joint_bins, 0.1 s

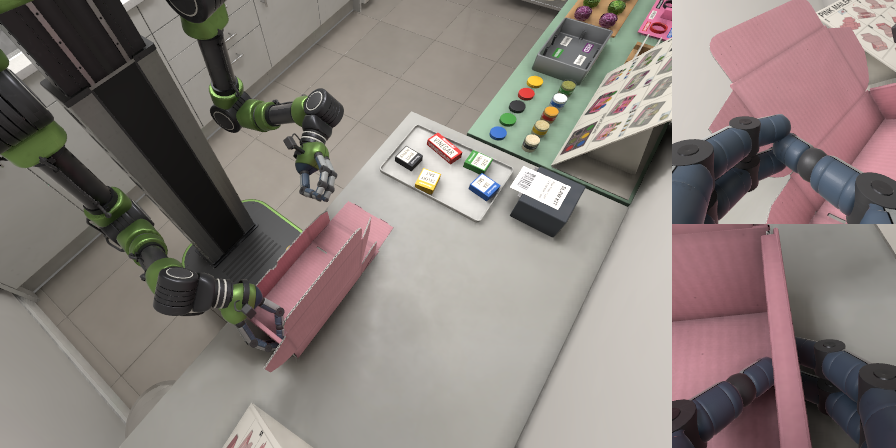R joints 4 -5 120 41 -77 72, 572 -183 24, 73 -4 -68, 0 -100 6, 3, tips 0 -11 144, 12 9 147, -12 9 145. L joints 13 -15 132 70 -93 -6, 480 95 171, 79 -61 8, -45 -66 -60, 0, tips 0 2 143, 12 -5 146, -12 -4 146. Torso joints 556. Base. Camera 850 -193 844, -38 33 -87, 76 64 -9

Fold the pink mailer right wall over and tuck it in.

128 128 128 128 128 128 0 128 128 128 128 128 128 128 128 128 133 129 129 139 126 168 0 128 128 128 128 127 128 128 128 128 128 128 128 128
